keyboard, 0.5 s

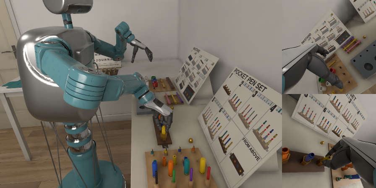R 67 434 629, 4 100 -2, 89 -4 -46, 3, tips 15 33 124, 16 57 126, 7 45 63. L -14 267 1148, 0 100 0, -100 0 -3, 96, tips 15 12 123, 21 -106 124, 4 -106 125. Base. Camera 492, -3 40 92, 100 7 0

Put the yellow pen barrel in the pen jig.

R> r2 z4 thumb -1 -10 2 index -1 10 2
